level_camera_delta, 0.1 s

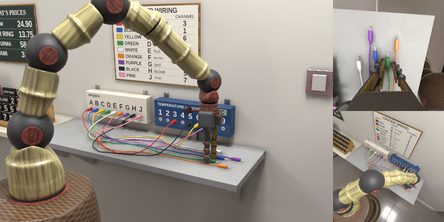R 139 527 1220, 0 100 0, -41 0 -91, 22. Base. Camera 549, -1 28 96, 100 3 0

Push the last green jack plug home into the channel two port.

R500500500500500500478
